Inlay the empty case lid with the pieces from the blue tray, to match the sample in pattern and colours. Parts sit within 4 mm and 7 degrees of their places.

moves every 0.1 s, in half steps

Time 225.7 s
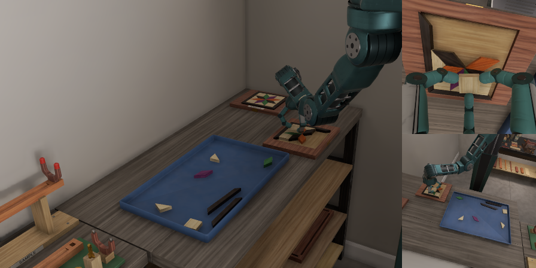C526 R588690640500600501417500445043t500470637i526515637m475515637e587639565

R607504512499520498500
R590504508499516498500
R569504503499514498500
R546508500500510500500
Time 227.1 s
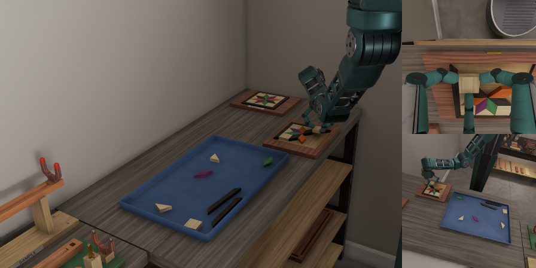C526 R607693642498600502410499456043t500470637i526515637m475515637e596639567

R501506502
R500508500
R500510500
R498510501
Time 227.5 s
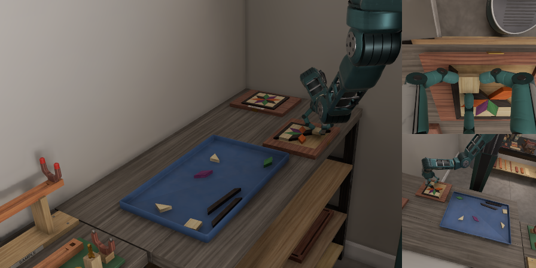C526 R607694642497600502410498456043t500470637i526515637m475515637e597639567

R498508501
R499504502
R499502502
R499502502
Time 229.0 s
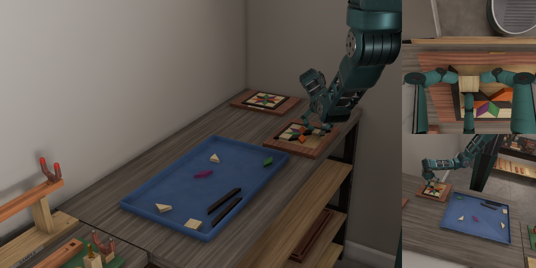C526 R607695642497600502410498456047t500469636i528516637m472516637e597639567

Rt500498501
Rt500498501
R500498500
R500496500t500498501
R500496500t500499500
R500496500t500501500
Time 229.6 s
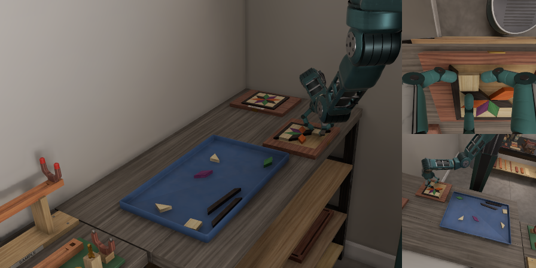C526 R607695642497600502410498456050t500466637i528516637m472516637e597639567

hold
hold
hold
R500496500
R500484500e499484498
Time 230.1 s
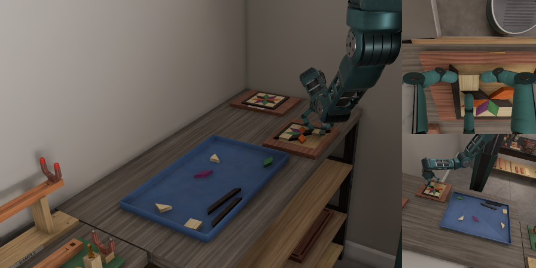C526 R607694642497600502410498456049t500467637i528516637m472516637e597639567

R500466500e500466500
R500452500e500456500
R500450500e500458500
R500454500e500460500
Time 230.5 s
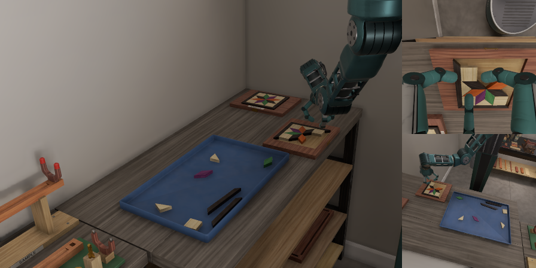C526 R607685642497600502410498456049t500467637i528516637m472516637e597631568

R500460500e499462498
R500468500e499462498
R500480500e499466498
Re499482498
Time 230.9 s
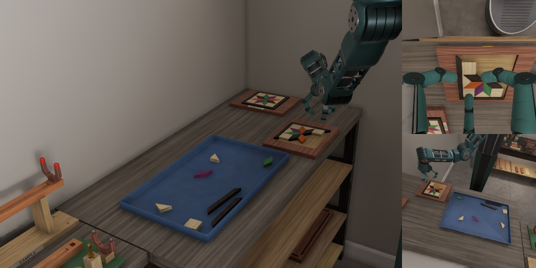C526 R607678642497600502410498456049t500467637i528516637m472516637e597623568

hold
hold
hold
hold
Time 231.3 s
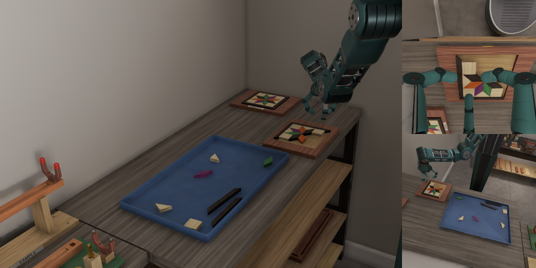C526 R607678642497600502410498456049t500467637i528516637m472516637e597623568

R485496498502500501500
R469494494504500501500
R451496489505500503500
R435500483505500503500
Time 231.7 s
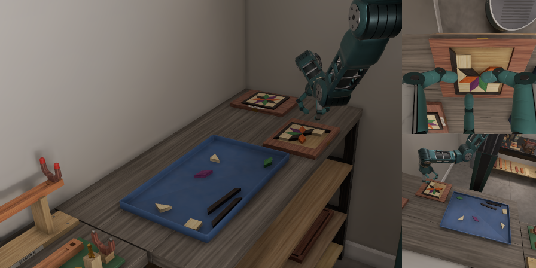C526 R599678641495600505410498456049t500467637i528516637m472516637e595624565

R417504471
R406506460503498503500
R398512446
R394516434501498504500
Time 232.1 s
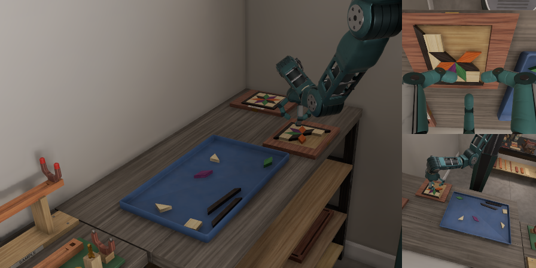C526 R582679633494600507411498455049t500468637i528516637m472516637e587629558

R400520424499498502500
R408522416
R416528407496500499500
R427530402493500498500
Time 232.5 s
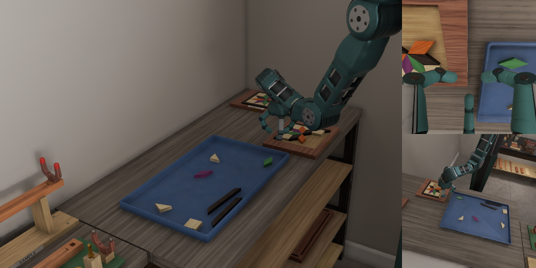C526 R560685613494600506411497455049t500468637i529516637m472516637e581634547

R444530404493500496500
R459530412495498495500
R473528425495498495500
R483522440495500495500
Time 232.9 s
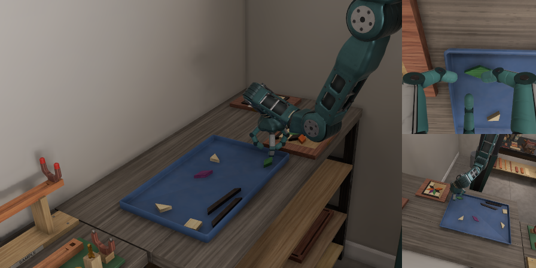C526 R552690597497600503411499454049t500468637i529516637m472516637e580637536

R490518457495500495500
R496512472
R499506488498500499500
hold
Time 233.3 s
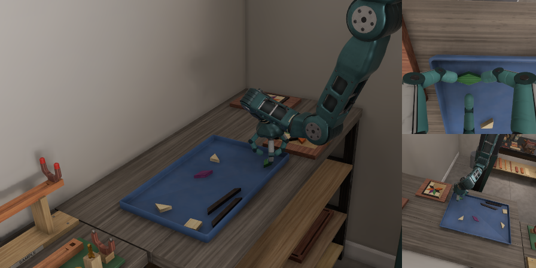C526 R551693590500600500411500454049t500468637i529516637m472516637e580638533

R500500500
hold
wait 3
R498514501t500504499i496497499m504497500
R496526501
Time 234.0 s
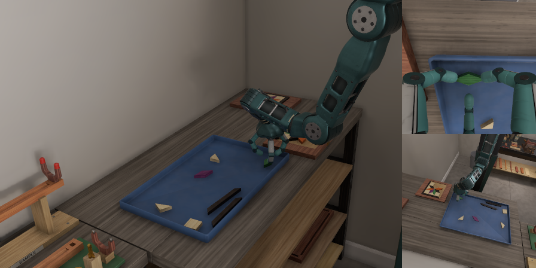C526 R551694590500600500411500454047t500468637i528516637m472516637e580638534

R496524501
R499516502t500502500i498499500
R498510501t500504499i498499499m503499499
R500506500t500501500i499499500m501500500
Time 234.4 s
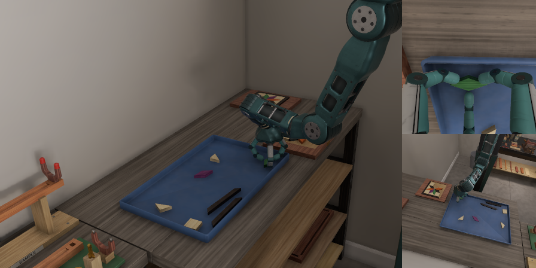C526 R550698591500600500411500454039t500473636i524514636m476514636e580638534

R500502500
hold
hold
Rt500504500i496498500m504498500
hold
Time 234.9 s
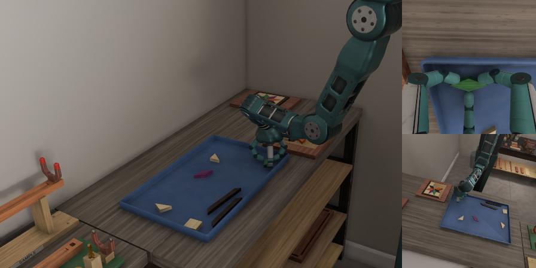C526 R550698591500600500411500454038t500473636i523514636m477513636e580638534

Rt500504500i496498500m504497500
Rt500503500i496498500m504498500
Rt500500499i498499499m502499499
Rm502499498
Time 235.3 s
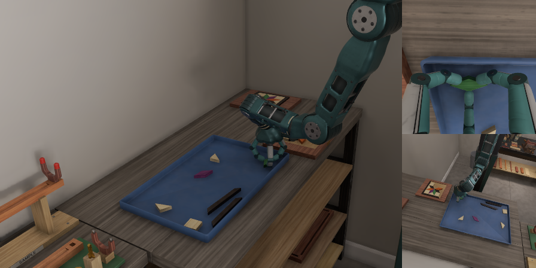C526 R550698591500600500411500454031t500476636i520512637m480512637e580638534

hold
R500500500
R500496500
R500486500
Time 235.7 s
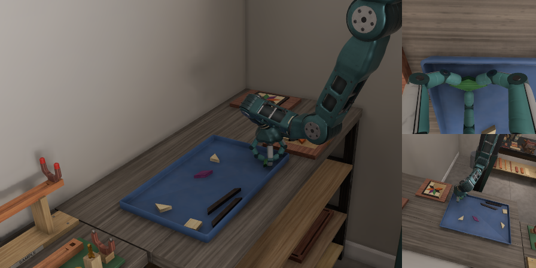C526 R550698591500600500411500454031t500475636i520512636m480512636e580638534

R500474500
R500462500
R498460501
R494472510505506505500
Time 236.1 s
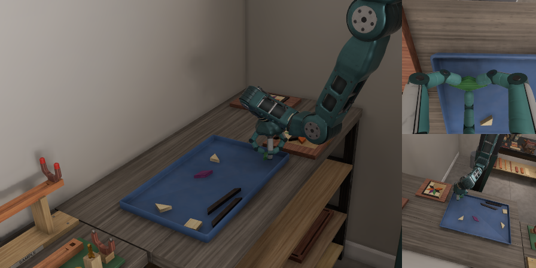C526 R550690591499600500411500454031t500475636i520512636m480512636e579638534

R490486524510514512500
R486494537514524519500
R479494552518534526500
R479492566522544535500i499499499
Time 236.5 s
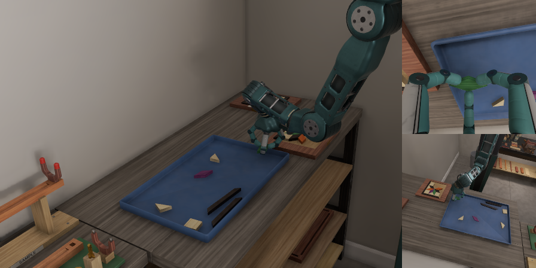C526 R546689600485598513404489473031t500475636i520512636m480512636e579637536

R482486576526554541500i499499499
R488480584527562544500i499499499
R496476590527568544500
R509474591523572545500m501498500
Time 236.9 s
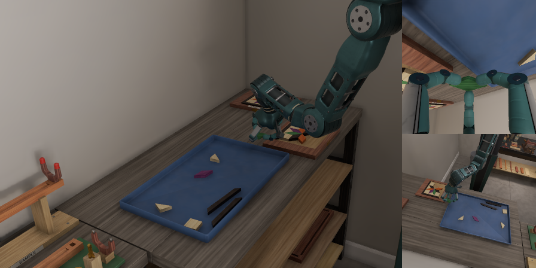C526 R544684619469585543409460512031t500475636i520511636m480512636e581636541

R520474588521574546500m501498500
R531474583519574545500m501498500
R542474576516576543500t500502500i499498500m502498499
R552476568514576544500m502498499
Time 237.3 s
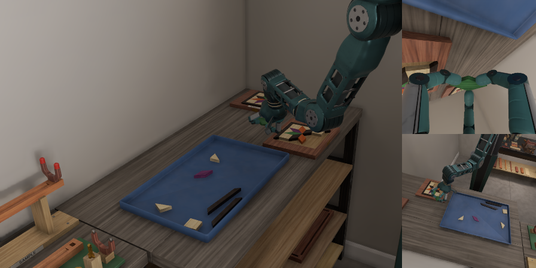C526 R551678637475568569445431547030t500476636i520511636m480512637e584635546

R559480562510576543500m502498499
R565486554508578543500m502498499
R569490547506578542500i499499499m502497499
R574498535502578543500m502497498
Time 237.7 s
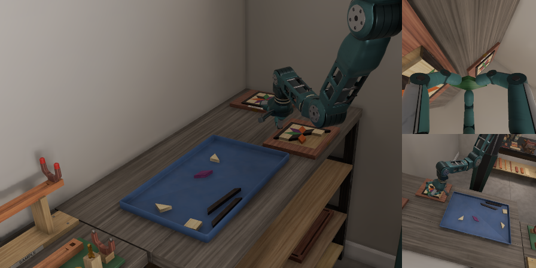C526 R564676647496559580493420559030t500476637i519511636m480512637e587633550

R575500529500578544500m502497498
R576508518495578543500i500499499m502497498
R574512511493578541500i500499500m502497499
R569518501491576542500i500499500m502497499
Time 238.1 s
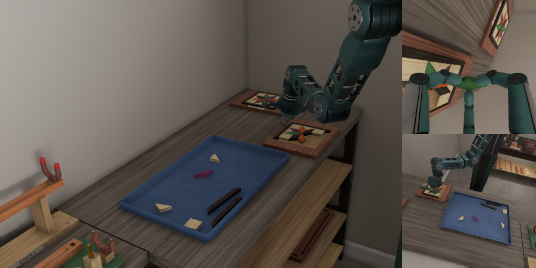C526 R583677652524566571556430545030t500476637i519511636m480512637e591632553

R565520496491576542500
R559524490487576543500
R551524484485576544500
R544526477483576544500
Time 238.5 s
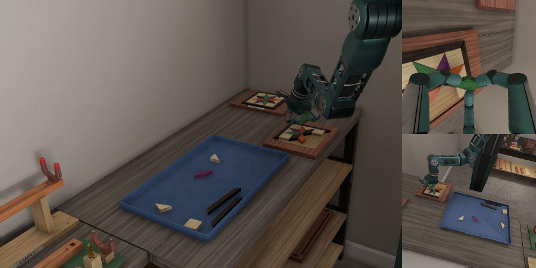C526 R594682649534579551587453514030t500476637i519511636m480512637e596631557

R537526475481574545500
R528524474479572545500
R520520474479570545500
R512518476479564543500
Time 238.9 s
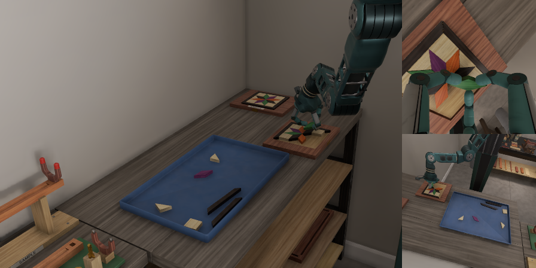C526 R600688643525595522593483468030t500476637i519511636m480512637e601629559

R504514478480558539500
R501510481482548532500
R500510485484536525500
R497512490490522517500
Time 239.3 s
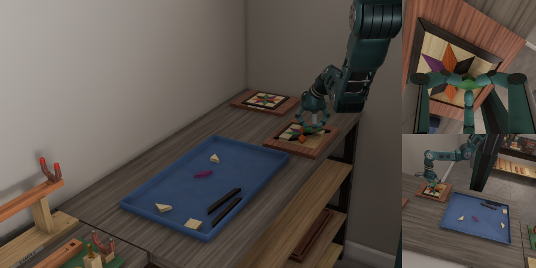C526 R600691638503600502577499437030t500476637i519511636m480512637e605628560

R498514494494512510500
R499510496497506503500
hold
hold
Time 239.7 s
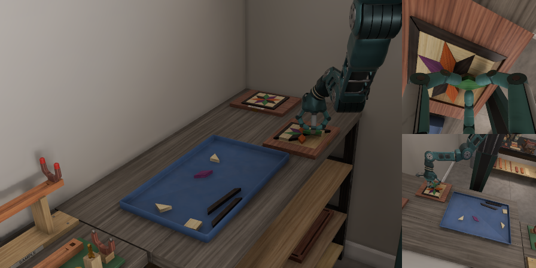C526 R599692638500600500575500434030t500476637i519511636m480512637e605628561

hold
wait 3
R502504499494498502500
R503506497489496505500
R504506499
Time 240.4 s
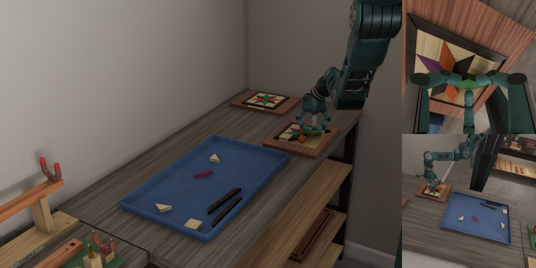C526 R599693637500600497575498434030t500476637i519511636m480512637e606626563

R502506499
R502506499
R500506500
R499506502
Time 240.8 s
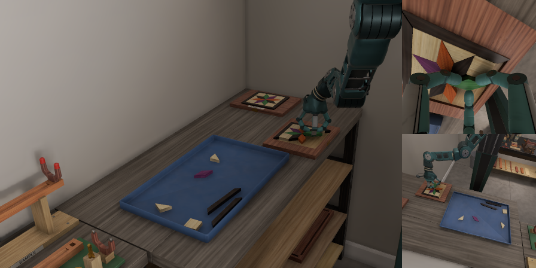C526 R600695637498600495576498435030t500476637i519511636m480512637e607625564

R495504505
R495502505
hold
hold
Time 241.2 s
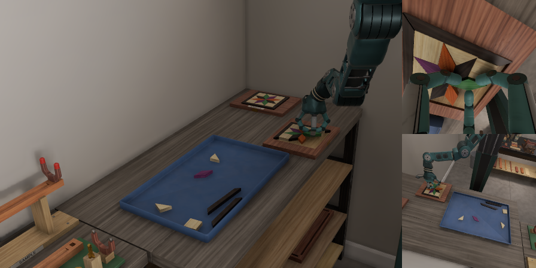C526 R599695638498600495576498435030t500476637i519511636m480512637e606624565

R500500500
Rt500502499i500499500m502497498
hold
hold
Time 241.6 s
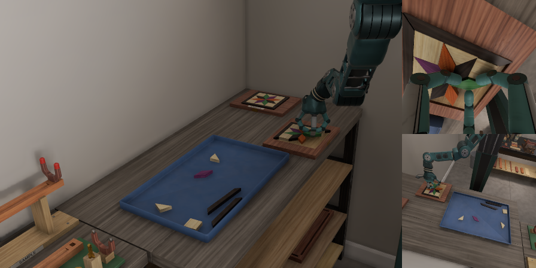C526 R599695638498600495576498435030t500476636i520511636m480512637e606624565

Rt500501499i500499500m501499499
Rt500499500m500500501
Ri501500499m499500500
Rt500497500i502501499m498501500
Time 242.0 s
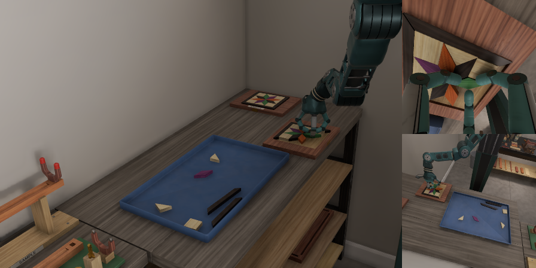C526 R599695638498600495576498435031t500476636i520511636m480512637e606624565

Ri503502500m497502500
hold
hold
Rm500500499
R499498498
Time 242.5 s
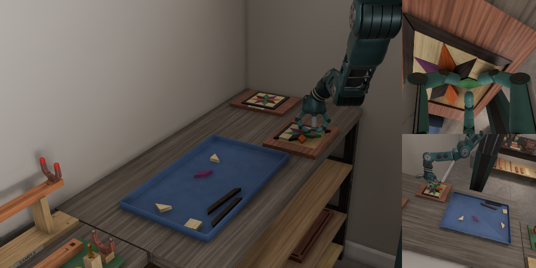C526 R599695638498600495576498435036t500473636i523513636m477513637e606624565

R499494498
R494490502500498500500
R485486504
R464484506502496499500
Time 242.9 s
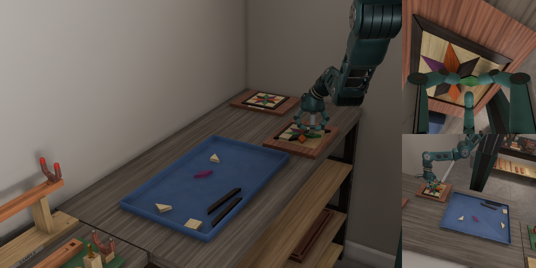C526 R598693638498600495577498436036t500473636i523513636m477513636e606624565

R442486508504492499500
R421488506506488498500
R399488503504486499500
R383490497504486499500
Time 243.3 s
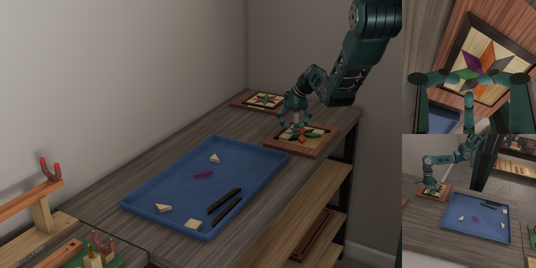C526 R579690640500600498582499443036t500473636i523513636m477513636e599625565

R375490491504484499500
R370490480504482501500
R370490474504482501500
R372492465504484501500
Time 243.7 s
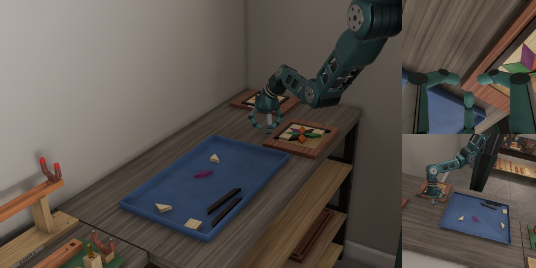C526 R551688636500600501589500454036t500473636i523513636m477513636e587624564

R374494458504484501500
R376494452502482501500
R379496445502482501500
R383496437501482502500
